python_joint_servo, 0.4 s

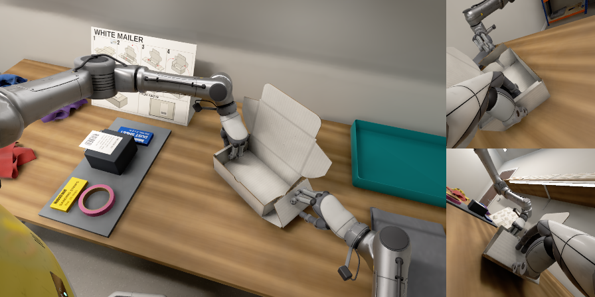R joints 37 41 -30 80 124 -61 -76, 653 -129 80, 7 64 -76, 8 76 64, 29, tips 15 29 134, 25 73 135, 7 74 135, -11 44 71. L joints 57 45 -60 84 98 -66 -56, 662 169 41, 1 8 -100, 10 99 8, 3, tips 17 -42 133, 25 -62 135, 8 -61 133, -11 -47 60. Torso joints 762. Base. Camera 233 -254 754, 45 48 -76, 75 -66 3
right.servo_j([0.646, 0.710, -0.531, 1.391, 2.165, -1.058, -1.330])
right.gripper.move(0.029)
right.move_thumb(0.015, 0.029, 0.134)
right.move_index(0.025, 0.073, 0.135)
right.move_middle(0.007, 0.074, 0.135)
right.move_ring(-0.011, 0.044, 0.071)
left.servo_j([1.001, 0.781, -1.045, 1.459, 1.704, -1.153, -0.969])
left.gripper.move(0.003)
left.move_thumb(0.017, -0.042, 0.133)
left.move_index(0.025, -0.062, 0.135)
left.move_middle(0.008, -0.061, 0.133)
left.move_ring(-0.011, -0.047, 0.060)
torso.move(0.762)
base.move(0.000, 0.000, 0.000)

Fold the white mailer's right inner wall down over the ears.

right.servo_j([0.686, 0.673, -0.606, 1.447, 2.125, -0.945, -1.257])
right.gripper.move(0.048)
right.move_thumb(0.013, 0.018, 0.134)
right.move_index(0.026, 0.087, 0.135)
right.move_middle(0.007, 0.082, 0.135)
left.servo_j([0.999, 0.779, -1.047, 1.456, 1.702, -1.152, -0.971])
left.gripper.move(0.000)
left.move_thumb(0.027, -0.077, 0.114)
left.move_index(0.022, -0.045, 0.128)
left.move_middle(0.005, -0.042, 0.123)
